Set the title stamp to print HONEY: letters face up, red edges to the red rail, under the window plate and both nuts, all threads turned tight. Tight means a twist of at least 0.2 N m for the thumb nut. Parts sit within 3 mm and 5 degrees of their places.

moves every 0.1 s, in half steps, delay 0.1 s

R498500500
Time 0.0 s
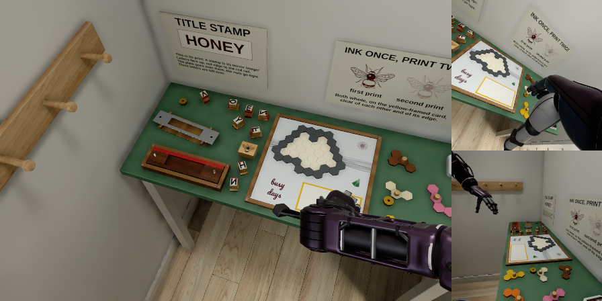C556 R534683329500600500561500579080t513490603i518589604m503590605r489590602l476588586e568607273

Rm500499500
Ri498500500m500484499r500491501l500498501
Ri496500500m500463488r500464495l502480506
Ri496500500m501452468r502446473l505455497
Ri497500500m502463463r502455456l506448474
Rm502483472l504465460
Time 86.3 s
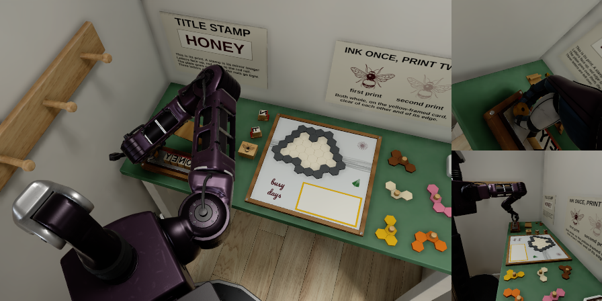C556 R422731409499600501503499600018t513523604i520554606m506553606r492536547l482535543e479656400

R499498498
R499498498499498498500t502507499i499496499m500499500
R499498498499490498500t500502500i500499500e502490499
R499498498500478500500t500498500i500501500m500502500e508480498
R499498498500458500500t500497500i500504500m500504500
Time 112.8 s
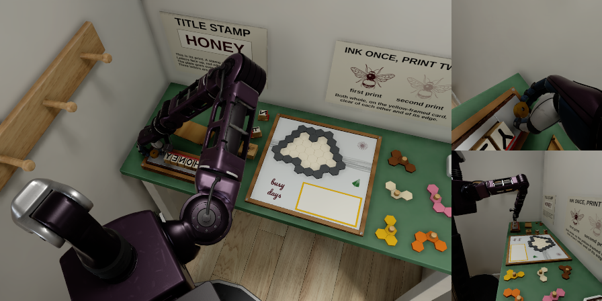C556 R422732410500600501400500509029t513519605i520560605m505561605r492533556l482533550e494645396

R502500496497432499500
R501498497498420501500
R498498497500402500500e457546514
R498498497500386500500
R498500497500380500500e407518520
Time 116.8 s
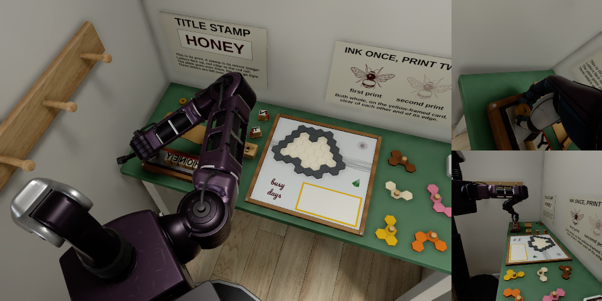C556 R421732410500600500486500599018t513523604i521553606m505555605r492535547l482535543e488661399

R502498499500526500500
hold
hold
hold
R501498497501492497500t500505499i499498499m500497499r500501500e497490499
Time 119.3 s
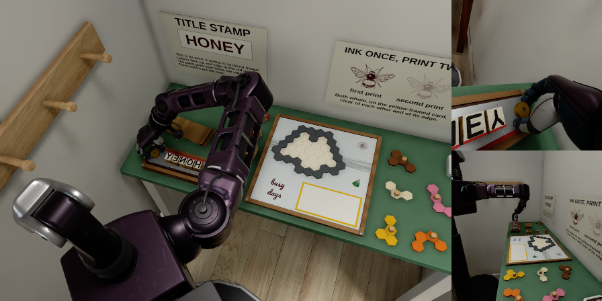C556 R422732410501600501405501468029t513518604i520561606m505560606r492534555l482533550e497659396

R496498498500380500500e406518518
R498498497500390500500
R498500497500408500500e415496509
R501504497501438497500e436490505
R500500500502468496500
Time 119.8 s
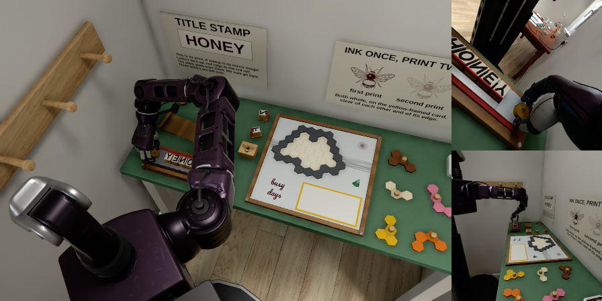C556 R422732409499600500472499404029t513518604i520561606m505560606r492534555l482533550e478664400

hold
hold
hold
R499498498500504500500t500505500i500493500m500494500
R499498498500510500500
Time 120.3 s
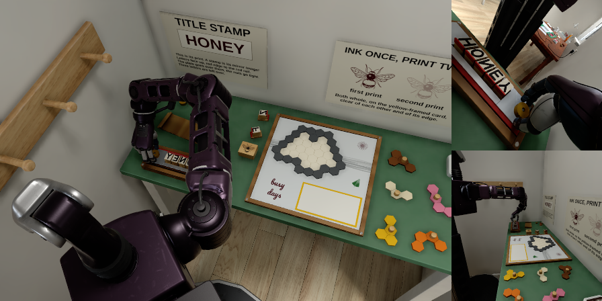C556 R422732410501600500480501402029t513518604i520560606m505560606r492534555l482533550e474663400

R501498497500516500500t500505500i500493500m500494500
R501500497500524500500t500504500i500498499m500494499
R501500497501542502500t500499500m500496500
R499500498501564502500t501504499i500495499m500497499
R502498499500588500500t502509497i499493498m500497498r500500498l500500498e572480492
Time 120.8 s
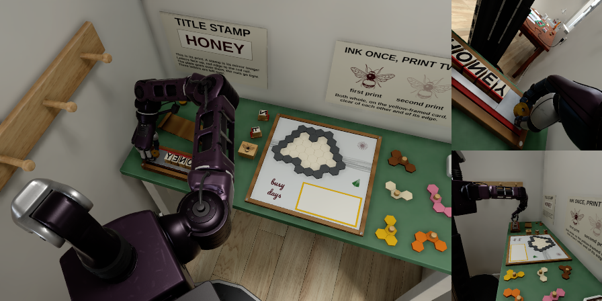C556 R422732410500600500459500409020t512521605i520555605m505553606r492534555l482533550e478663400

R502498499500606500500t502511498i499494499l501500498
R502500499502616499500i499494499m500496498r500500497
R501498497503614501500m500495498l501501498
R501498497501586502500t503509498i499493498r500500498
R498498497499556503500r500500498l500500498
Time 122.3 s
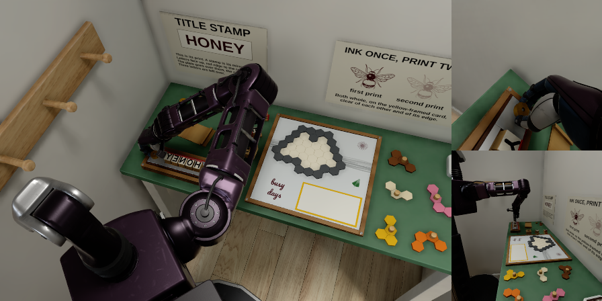C556 R422732410500600500409501541018t512523605i520554606m505553605r492534548l482535543e500653395

R499500498502594499500r499501499
R499498498501610502500e455534515
R499498498501618502500e427516522
R499498498503610501500e408490524
R496500498502592499500
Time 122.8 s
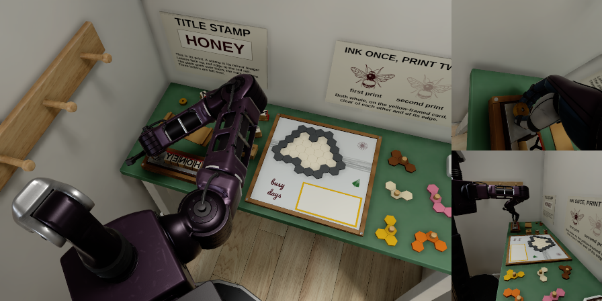C556 R422732410499600500468500595018t513522605i520554606m505553605r491535547l482535543e494662397

R497498499501562497500
R499498498501532497500e447458505
hold
hold
hold
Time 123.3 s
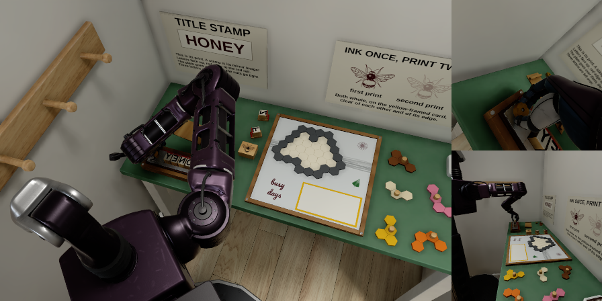C556 R422732410500600501503499600018t512522605i520554606m505553605r491535547l482535543e479655400

R499498498500492500500t503507498i499496499m500498499
R499496498500482500500t501502500i500499500m500499500e512490497
R499496498500462500500t500499500i500501500m500501500
R499498498499440498500t499497500i500503500m500504500
R501500497499414498500t499495500i500506500m500507500e585510487
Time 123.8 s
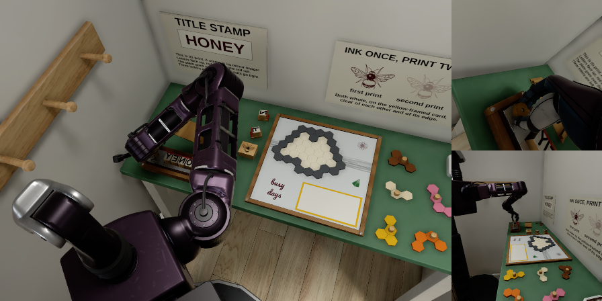C556 R422732410500600500491500600020t513521605i520554606m505553605r491535547l482535543e481654399

R501500497500394500500t499495499i500507499m500507500r500500501l500498502e602522479
R502500496500382500500t500498499i500504499r500499505l500498504e597518475
R501500497500384500500m500502500r500499504l500499503
R497498499501410502500t500501500l500500502
R496496500499440503500r500500502l501500501
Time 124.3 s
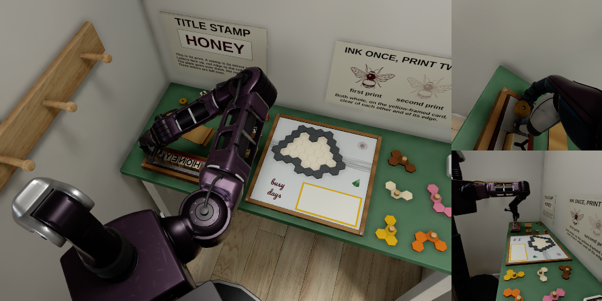C556 R422732409502600500415501552031t512517604i520561605m505561605r491534551l482533546e499655395

R497498499498460501500l501500501
R499498498498466501500t500501500l500500501
R501498497500466500500r500500502l500500501e464458502
R500498500502468499500l500500501e478478502
R498500501502464499500r500500502l500500501
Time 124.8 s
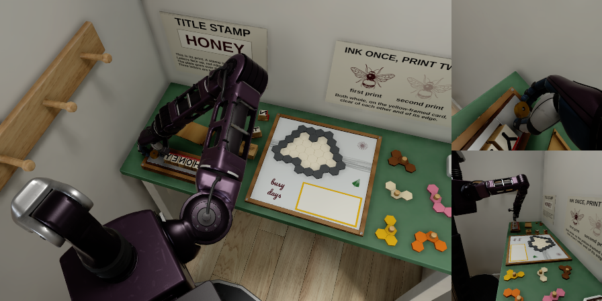C556 R422732409500600500402500520030t512518604i520561605m505561605r491534553l482533548e494645396

R499502498500452500500l500500501
R500500496498438501500r500500501l500500501
R502498496498432501500l501500501
R501498497500418500500l501500501
R498498497500400500500e451540515
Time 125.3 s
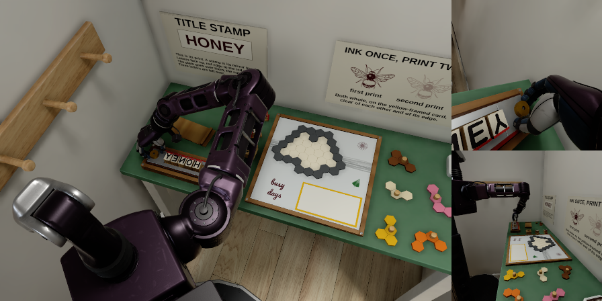C556 R422732410500600500402500481030t512518604i520561605m505561605r491534555l482533549e499657396

R496498498500386500500
R496498498500380500500e407518520
R498502497500390500500
R499500498502406499500e413496510
R502498499502438499500
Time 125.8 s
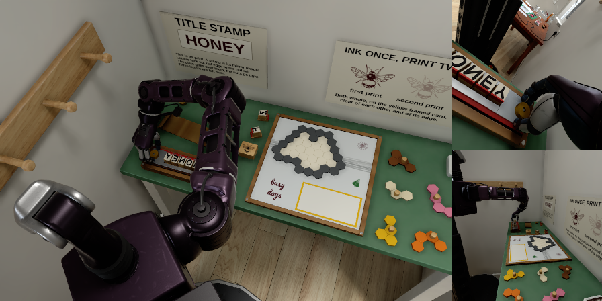C556 R421732410499600500460499408030t512518604i520561605m505561605r491534555l482533550e482665399

hold
R501502497501492497500e488496500
hold
hold
hold
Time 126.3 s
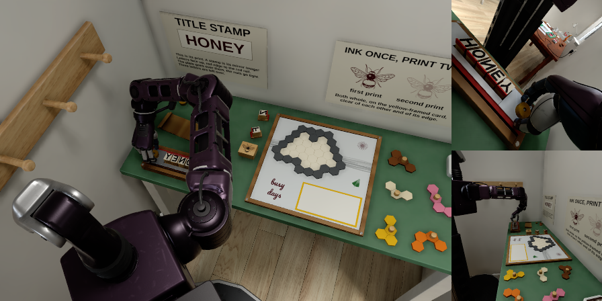C556 R422732410500600500480500402030t512518604i520561605m505561605r491534555l482533550e474663400

R498498497500504500500t500504500i500497500m500495500
R497498495500508500500
R497500495500516500500t500504500i500497500m500495500
R498500497502524499500t500504500i500497500m500495500
R499500498502542499500t500499500i500497500m500495500
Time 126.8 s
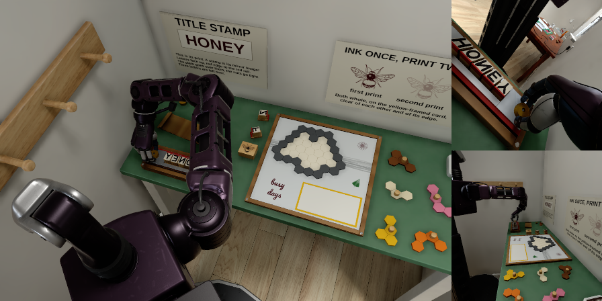C556 R421732409500600500473500404023t513521604i520558605m505556605r491534555l482533550e475663400

R499498498501562502500i500497501m500499500e554488496
R501498497501584502500i500497501
R502500499501600502500i500496500m500501499
R501500497500608500500i500494500
R501498497501606502500t501505499i499497499m500497499
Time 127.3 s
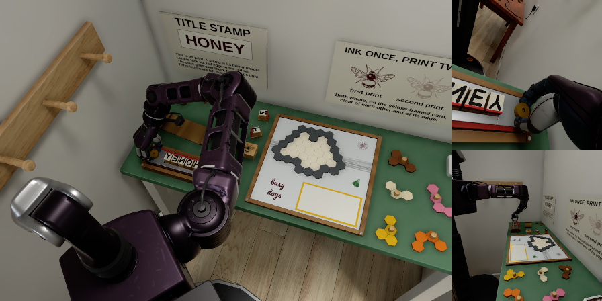C556 R421732409501600501421501438022t512520604i521554606m505555605r491534555l482533550e488660398

R497498499501586502500t501510498i499496498m500494498r500500498l500500499
R497498499499562503500t501515496i498494497m499491497l500500498
R497498499500548500500r500500497
R497498499500544500500t501509498i499497499m499494498l501500498
R498498501502542499500t501510498i499496499m500493498r500500498l501501498e469438499
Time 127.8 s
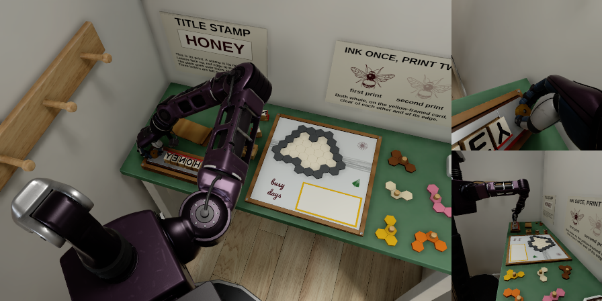C556 R421732409501600500400501494017t513523604i520552605m505555605r492534553l482533548e497652396

R500498500500538500500t500509498m500494498r500500498e480460498
R501498497500534500500t500510498m500493498r500500498l500500498e505494497
R499500498498532501500t501512497i499495498r500500498l500500498
R500500500500534500500t502509498i500497499m500493498r500500498
R500498500500534500500r500501498l500500498
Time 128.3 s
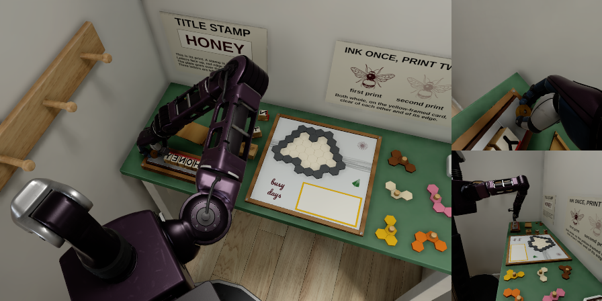C556 R421732409500600500402500521018t511523604i519551605m506555606r492534550l482534545e495647396

R500500500502538499500t503512497i499496499m499491497r500501498l500501499e540558493
R500500500502548499500t504513497i499495499m499490496l500501499
R500500500501558502500
R500498500501556502500r500501499l500501499
R501498502501542502500t505513496
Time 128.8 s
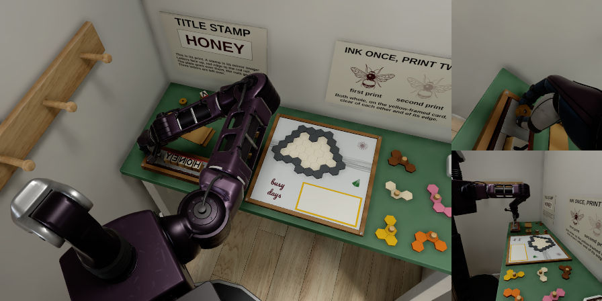C556 R421732409500600500419500558017t510523604i520551605m506555606r492535548l482535543e502659394

R500498500500524500500
hold
hold
R502498499502496499500t505512497i499496498m499491496
R502498499502488499500t502505499i499499499m500496498
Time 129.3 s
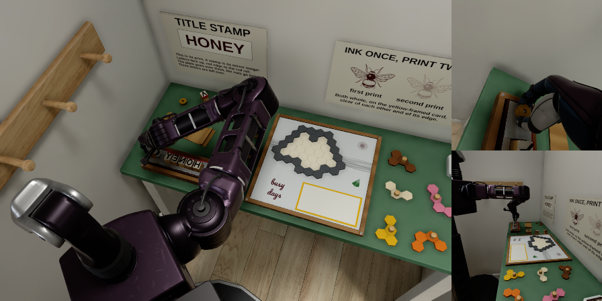C556 R421732409500600500428500569017t510523604i521551605m506555606r492536547l482535543e501662395

R500498500500474500500t500499500i500501500m500501500
R499498498499458498500t500497500i500503500m500503500
R501498497499446498500t500495500i500504500m500505500
R500498496499440498500t501490500i500512500m500510500r500500501l500499503e489456502
R498500497498438501500t501494500i500513500m500507500r500498505
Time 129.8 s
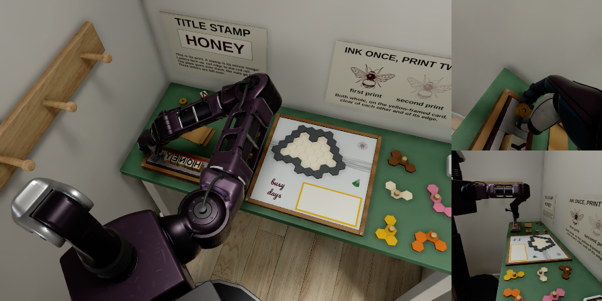C556 R422732409501600500411501545025t510519604i521555605m505559606r492536547l482535543e502659394

R497498499500440500500t502496500i499509500l501498505
R497496502501446502500t501500500i499502500r500499503l500500503e480476505
R497496502503450501500m500499499r500500502l500500502
R499500498500450500500r500500502l500500501e522560498
R501500497500450500500l500500501
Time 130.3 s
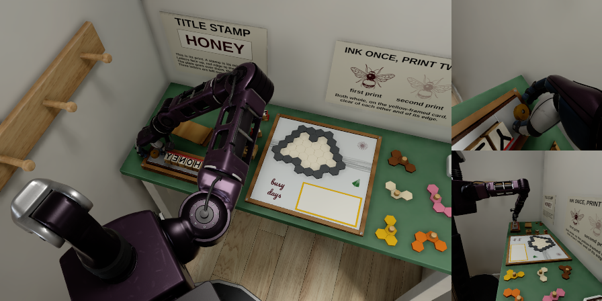C556 R421732410501600501400501500038t512514604i520565605m505565605r492534552l482534548e498652395

R501500497498450501500t501500500r500500502l500500501
R498500497500452500500r500500502l500500501
R498500497500464500500l501499502
R498500497500482500500
R501498497500494500500
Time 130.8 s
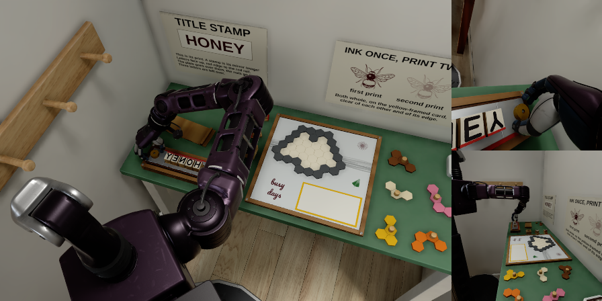C556 R421732409500600500406500465037t513514604i520564605m505564605r492534555l482533550e498662396

hold
hold
R499500498t500504500i500495500m500496500
R502500499
R502500499t500504500m500496500
R502500499500502500500t500504500i500496500m500496500
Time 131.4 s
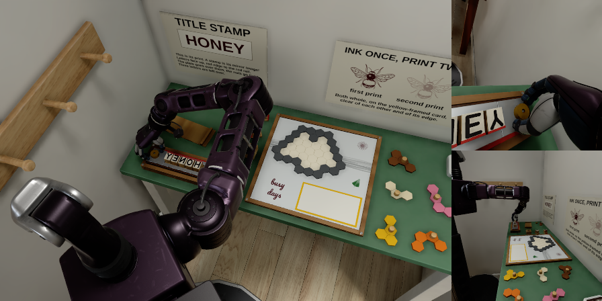C556 R421732409500600500407500464032t513517604i520561605m505561605r492534555l482533550e498663396

R499500498500504500500i500496500m500496500
R499500498500510500500t500503500i500496500m500496500
R499498498502522499500t500503500i500496500m500496500
R499498498502536499500t500504500i500496500m500496500
R499498498502550499500i500501500m500501500
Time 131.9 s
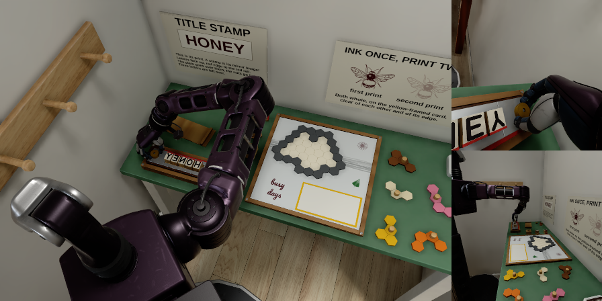C556 R422732410500600500404500471022t513521604i520556605m505556605r492534555l482533550e499662395

R501500497500556500500t500501500i500499500m500499500e513476495
R501500497500558500500t501507499i499495499m500496499r500500499l500500499e519492493
R500498496498558501500t502514496i499491497m500493497r500500497l500500498e521512492
R498498497500560500500t503518494i498490497m499491496
R499500498501560502500l501500498
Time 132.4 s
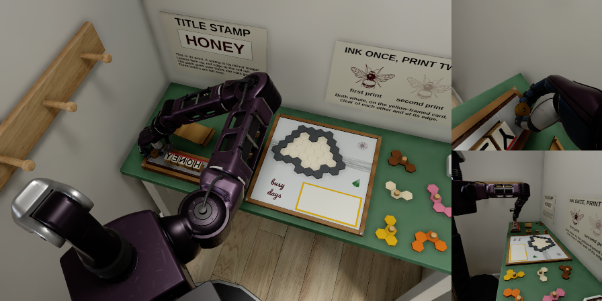C556 R422732410501600500401501515019t511523604i520554605m506555605r492534555l482533549e503659394

R497498499503562501500t505518494i498490497m499489496r500500498l501500498
R498498501501560502500t504511497i499494499m500492498r500500498
R499498503500554500500t505513496i499493498m500490497r500500498l500500498
R502498503500546500500t506516495m499489496r500500498l500500498
R502498503502530499500t507518495i498493498m499487495r500500498
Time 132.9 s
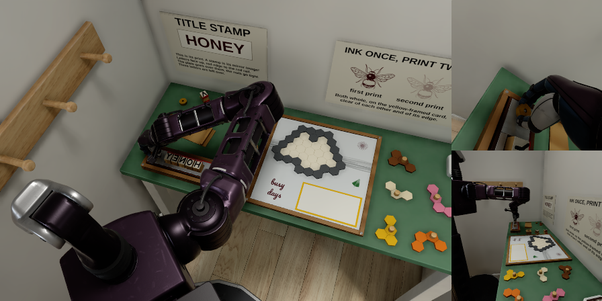C556 R421732409500600500419500559017t510524604i520551605m506556606r492534551l483533546e504665393

Rt507518494r500500498l500500498
R501500502t508518494r500501498
R501500502l500501499
hold
hold
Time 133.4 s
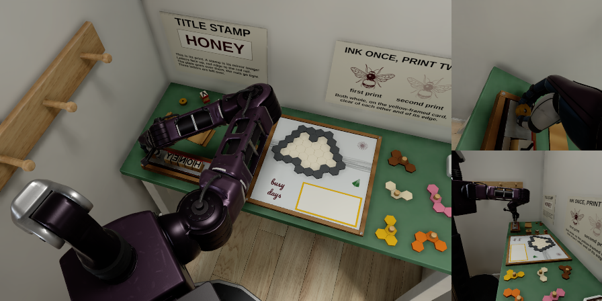C556 R421732409500600500427500569016t510524604i520551605m506556606r492534548l482533544e503667394

R501498502500498500500t505509498i499497499m499493498
R501498502500490500500t500499500i500499500m500499500l500499500
R501498502500476500500t500498500i500502500m500502500
R501498502499460498500t500496500i500504500m500504500
R502500499499444498500t501491500i500513500m500511500r500500502l500500501e504470500
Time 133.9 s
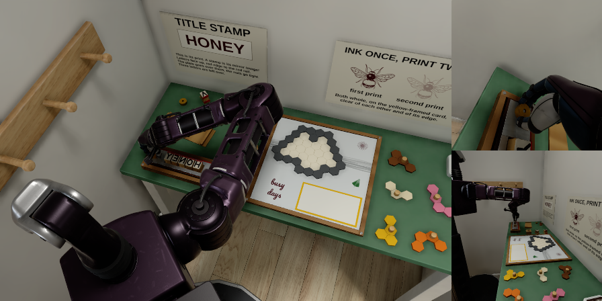C556 R421732409500600500421500561020t510522604i521553605m505558606r492535548l482533544e504666393

R501500497499432498500t502490500i500514499m500508499r500499503
R499498498500428500500t502494500i499511499m500504499l500500503
R498498501501432502500t502498500i499503500
R497498502501434502500r500500502
R498498501500434500500l500500501
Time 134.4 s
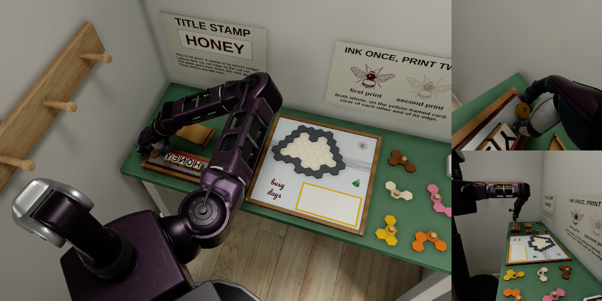C556 R422732410501600500401501510040t512513604i520567605m505565605r492534551l482533547e503659394

R498498497500436500500i500499500l500500501
R500500496498442501500r499500502l500500501e489550502
R498500497498456501500r499500503l501500503
R499500498500476500500r500500502l500500501
Rr500500502l500500501
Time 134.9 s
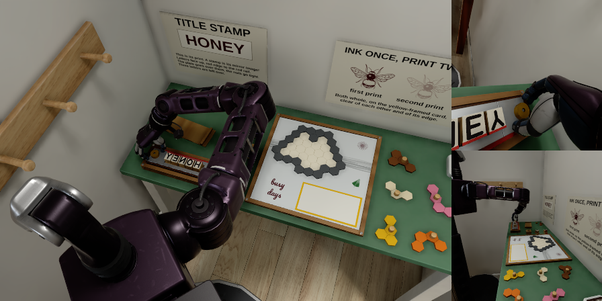C556 R422732410500600500406500465039t512514604i520565605m505565605r491534554l482533549e500666395

Rl500500501
R500498496500500500500
Rt500503500i500497500m500497500
Rt500505500i500495500m500495500
hold
Rt500504500i500495500m500496500
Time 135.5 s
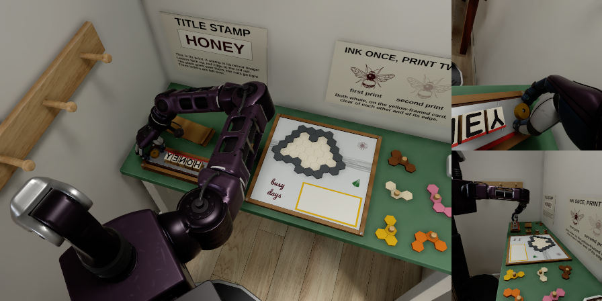C556 R422732409500600500407500464032t512517604i520562605m505562605r492534556l482533550e499667395

Rt500503500i500496500m500496500
R499500498500504500500t500503500i500496500m500496500
R499500498500508500500t500503500i500495500m500496500
R499498498500520500500t500504500i500495500m500496500
R499498498500534500500i500495500m500496500
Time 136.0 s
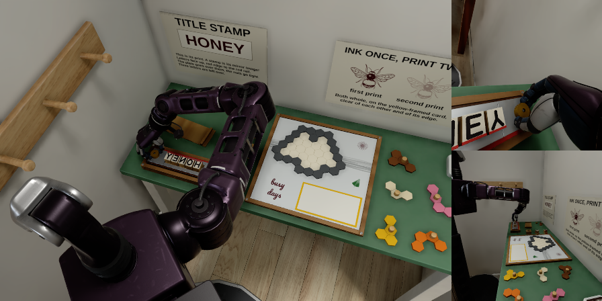C556 R422732410500600500405500467022t512521604i520555605m505556605r492534556l482533550e500666395

R501500497502546499500t500499500i499500500m500498500
R501500497502554499500t501506499i499497499m500497499r500500499
R501500497500558500500t502513496i499494498m500494497r500500498l500500498e514472496
R499500498500560500500t502519494i499490497m499491496r500500497l501500498
R499498498500560500500t502513496i499492497m499493497
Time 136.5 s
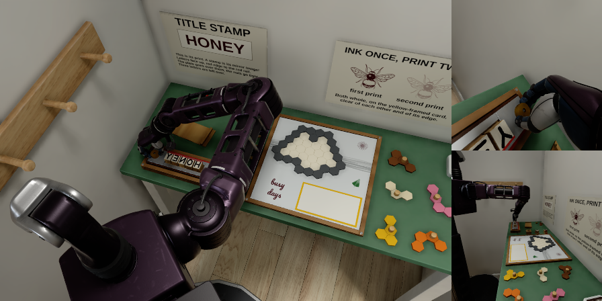C556 R422732409501600500400501508019t511523604i520554605m506555605r492534554l482533549e503662394

R499498498500560500500t504511497i499493498m499494498r500500498l501501498
R499498498501562502500m500494498r500500498
R499498498501562502500t508513497m500493497r500500498l500500498
R499498498501556502500t508515496i498493498m500492497r500500498l500500498
R500498500500548500500t505512497i498494498r500500498
